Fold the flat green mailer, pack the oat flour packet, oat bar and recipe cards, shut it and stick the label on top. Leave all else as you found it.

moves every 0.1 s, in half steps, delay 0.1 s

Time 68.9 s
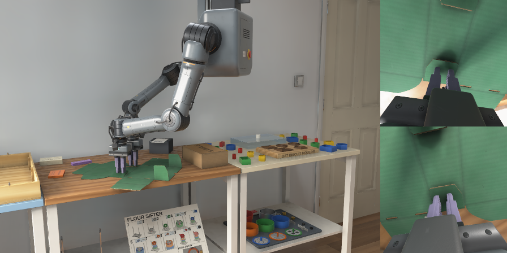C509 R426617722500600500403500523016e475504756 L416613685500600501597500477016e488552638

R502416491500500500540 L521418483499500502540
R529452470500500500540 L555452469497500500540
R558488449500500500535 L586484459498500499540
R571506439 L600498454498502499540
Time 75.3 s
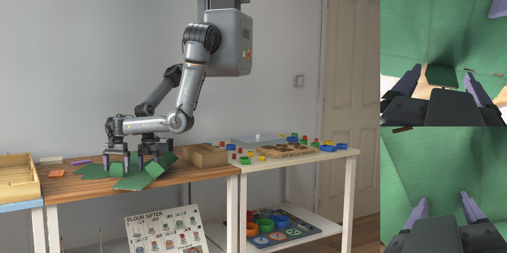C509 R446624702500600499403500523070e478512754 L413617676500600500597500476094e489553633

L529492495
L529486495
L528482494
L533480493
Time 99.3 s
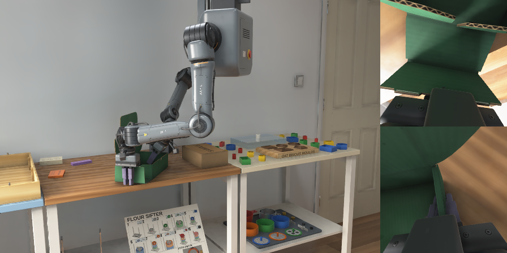C509 R444621726447583515525499597013e492516783 L431622647500600499597500476015e511555621

L509452530
L512450540
L512454543
L511474531e516498525
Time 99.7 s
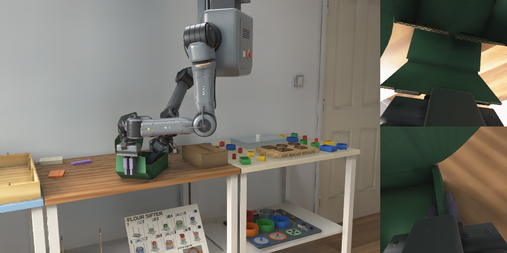C509 R444621726447583515525499597013e492516782 L432610654500600499597500476015e514555633

Le515500494
Le514500483
Le512500481
Le509500482
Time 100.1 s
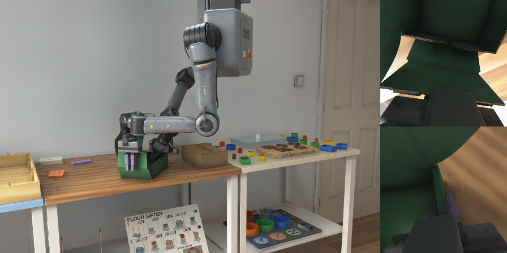C509 R444621726447583515525499597013e492516782 L432610655500600500597500476014e517555630

Le508500483
L503500500e506500482
Le504500482
L511496511498500493530
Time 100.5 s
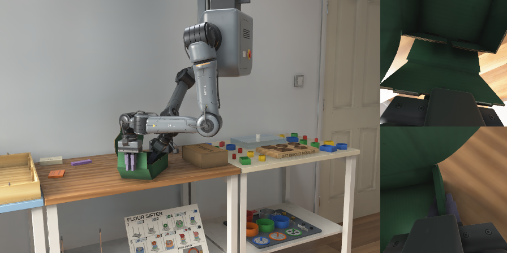C509 R444621726447583515525499597013e492516782 L433610655500600499597500476014e518555626

L529486531496500482500e485500516
L541482545495500471500
L545484546492500465500
L534486534492500471500
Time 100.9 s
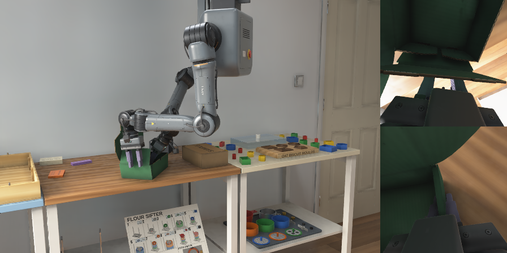C509 R444621726447583515525499597013e492516782 L440607664521598495595478476044e513555632

L517492514497500485500
hold
hold
hold
L503500505501486498500
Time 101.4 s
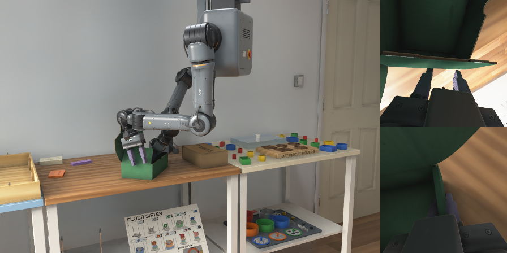C509 R444621726447583515525499597013e492516782 L441606665525597493594474477045e511555634

L502500507501470496500
L501500508501462496500
L503502510501462498500
L501502511501462498500
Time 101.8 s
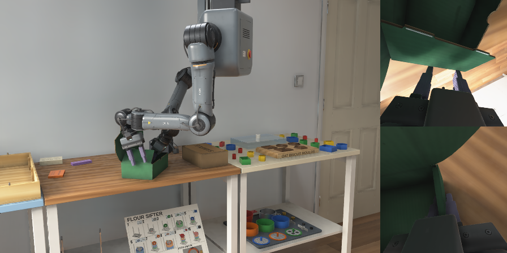C509 R444621726447583515525499597013e492516782 L441605666528596500596472501045e511555637

L501502511501460498500
L500502510500460500500
L498504509502462501500
L495504509502462501500
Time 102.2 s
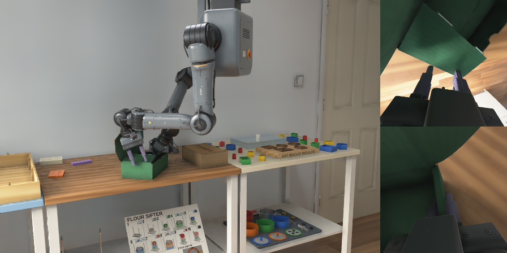C509 R444621726447583515525499597013e492516782 L441605667529595507592470524045e513554640

L495502509499460502500
L497502508499460502500
L497504508500462503500
L497504508498462503500
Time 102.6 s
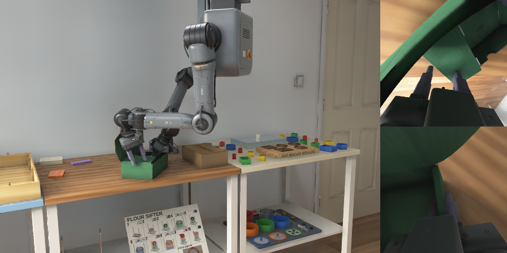C509 R444621726447583515525499597013e492516782 L440605670526595515582470549045e515554642

L498506506496462505500
L498508506494464508500
L498510506490464510500
L496512505487464510500
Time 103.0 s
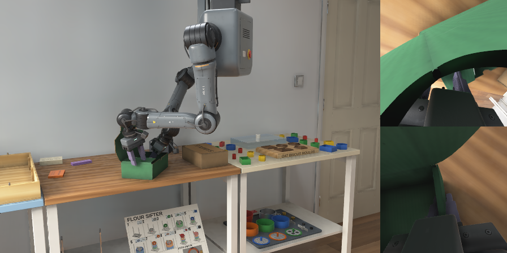C509 R444621726447583515525499597013e492516782 L439606672516597517564477574045e517554639

L496514505489466511500
L498516506487466510500
L499518504485466509500
L497520500485466509500
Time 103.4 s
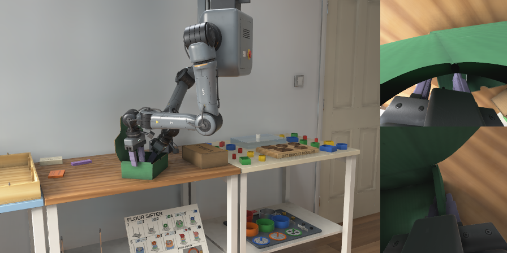C509 R444621726447583515525499597013e492516782 L438609673507599511547487588045e516555630

L497522500485468509479
L496520499489474514500
L494518498495482522500
L492516497503490528500
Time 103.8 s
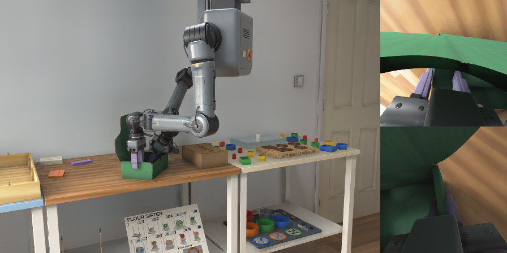C509 R444621726447583515525499597013e492516782 L436612673496600502527499596033e513555620

L493518502508498532500
L493518502510502536500
L490518500510502536500e556492488
L490520497509500537500e553492491
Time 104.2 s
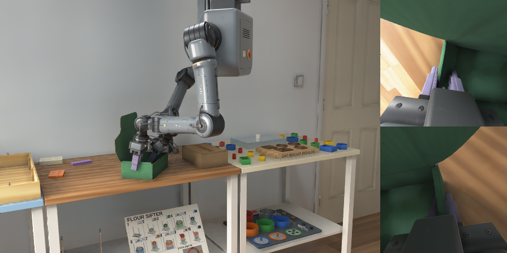C509 R444621726447583515525499597013e492516782 L434614673472596507525500597027e522553616

L487520494507500536490e542490485
L487520490501500531486
L487520487490500525500
L493514487490500515500
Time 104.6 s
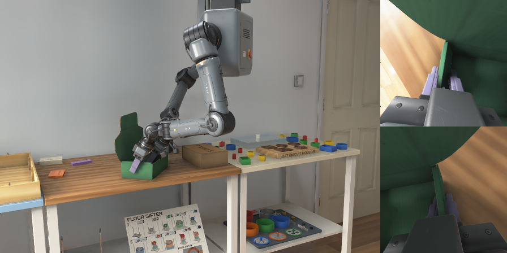C509 R444621726447583515525499597013e492516782 L431618672448585510525504597017e527552612

hold
L498508496
L498508496496500502495
L497512495496500505500
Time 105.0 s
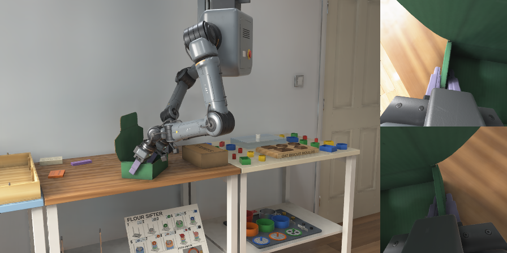C509 R444621726447583515525499597013e492516782 L431618672446584509525505597016e527552611

L495516496495500506500
L499522494495500506500
L502528494
L505532494
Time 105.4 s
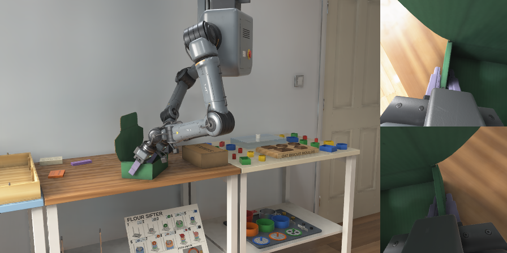C509 R444621726447583515525499597013e492516782 L430619672443582509524506597016e527552611

L506534492
L505532494
hold
hold
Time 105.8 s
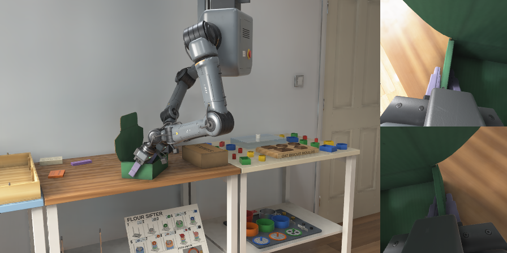C509 R444621726447583515525499597013e492516782 L430621671445583507523507597016e526552612

hold
R500506503505500504517 L503508500503504502514
R499492502504500501500 L503492502508504499500
R498490503 L500488503
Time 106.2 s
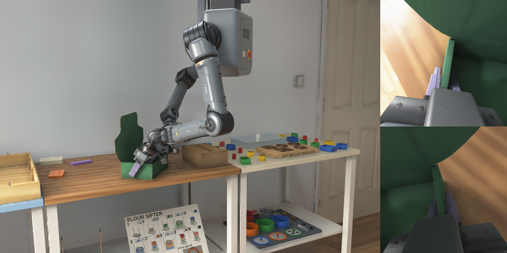C509 R445621726447584515525499597014e493516783 L431621671447584510524504597015e527552612

R499488502503500502500 L500486500
R517462495e504492514 L515460497
R537430489e519496530 L536430493
R544416486e537512534 L546416490500500500500
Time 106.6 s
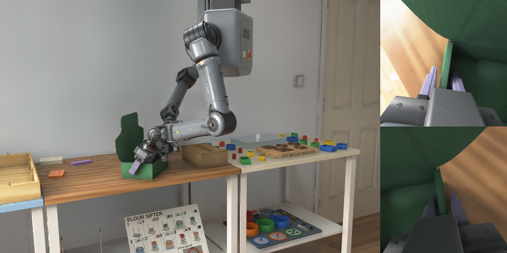C509 R447613726447583516525498597030e495515787 L434613671446583512525502597030e531551608

R543416491e553530529 L546418490
R536422516 L559446493
R529436538e576528542 L575476498
R518464532e555520528 L586490501
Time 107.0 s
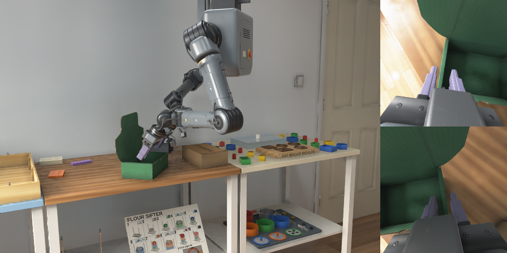C509 R456596727446583516525498597030e509521795 L446599669446583512525502597030e538547603

R506490512e521508509 L584492500
Re502502501 L579490496
L574490500
L547496502
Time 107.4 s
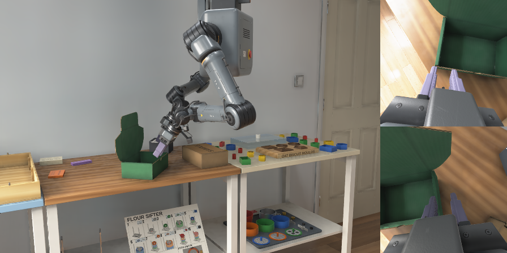C509 R457593730447583516525497597030e511522796 L466596669446583512525502597030e549540601

L516500500
hold
R500500500
hold
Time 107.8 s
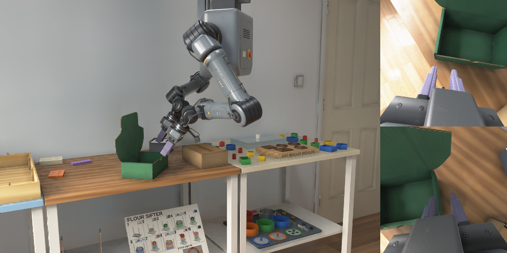C509 R457593730447583516525497597030e511522796 L468596669446583512525502597030e551540601

hold
L497502500
L494502501
L494502501
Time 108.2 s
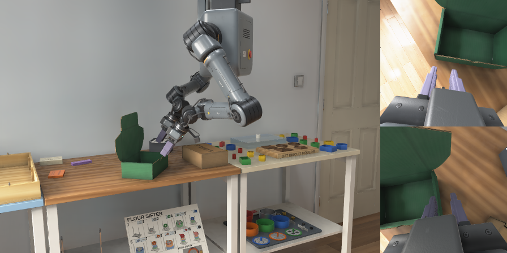C509 R457593730447583516525497597030e511522796 L468596669446583512525503597030e550540601

hold
hold
R500500500 L500500500
R500492500e499490502 L500492500e496494499
R500478500e499474502 L500478500e496478499
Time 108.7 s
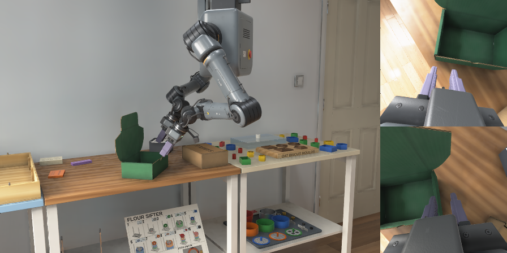C509 R457593730447583516525497597030e511522796 L467596669446583512525503597030e550540601

R500462500e500464500 L500462500e500464500
R500454500e506466499 L500456500e502458501
R500456500e506464499 L500456500e500460503
R500466500e494454501 L500464500e498460499
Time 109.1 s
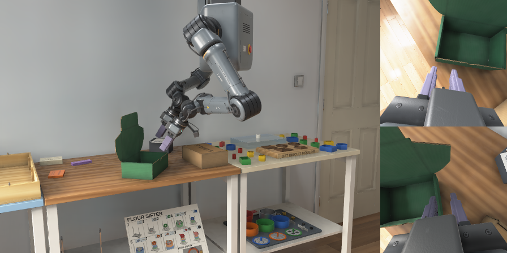C509 R457584730446583516525497597030e512514796 L467587669446583512525503597030e550531601

R500480500e490462503 L499480502e497474498
hold
hold
L501500498
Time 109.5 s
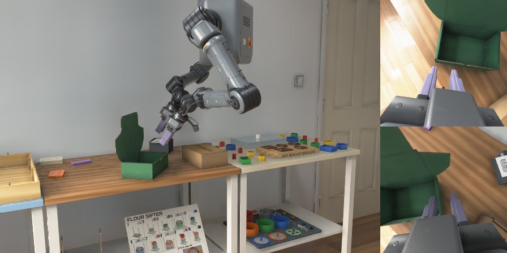C509 R457580730447583516525497597030e511509796 L467584669446583512525503597030e550528601

hold
hold
B502500498
B505499491
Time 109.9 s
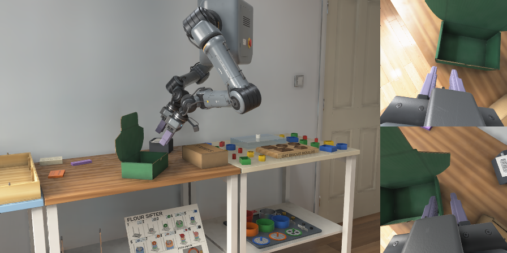C509 R457580730447583516525497597030e511509796 L467584669446583512525503597030e549528600

B508498482
R499500502 B512497472
B517496464
B521494456
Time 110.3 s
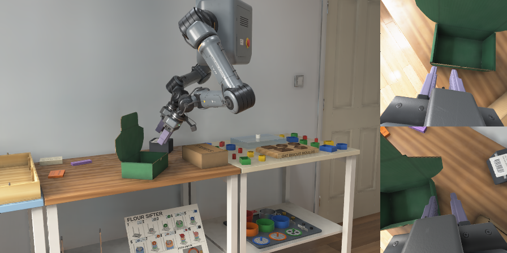C509 R457580737448583519531497595030e516509801 L463584676447583515531503595030e538528603

B524493448
B526493441
B529492436
B531491431
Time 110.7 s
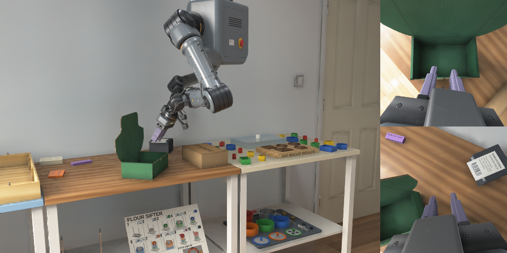C509 R458580757452583528546497589030e528509811 L454584696450583524547503588030e515528612

B533490427
B535490423
B536490422
B536489420
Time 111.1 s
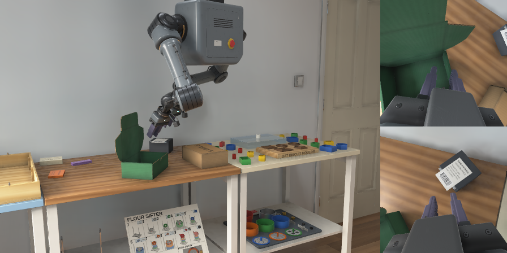C509 R467580787461583539568497574030e546509820 L447584729458583536568503573030e488528630

B536489420
B535489421
B534490424
B533490427
